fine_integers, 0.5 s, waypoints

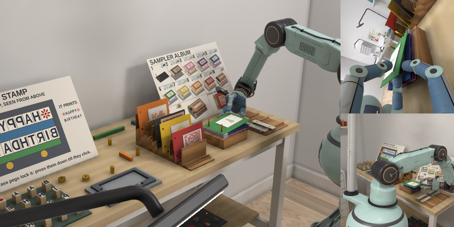R 447 15 70, -22 97 -11, -3 -12 -99, 20, tips 0 -18 146, 15 9 146, -15 9 147. Base. Camera -405 1675 821, 52 -77 -38, -82 -57 1
44653,1481,6985,-16815,-1466,2118,1981,0,-1817,14630,1524,913,14622,-1518,926,14656,0,0,0

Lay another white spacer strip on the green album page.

44472,-1986,8099,-17585,-1953,2074,8378,0,-5433,14641,4702,2693,14623,-4663,2706,14660,1,21,-5
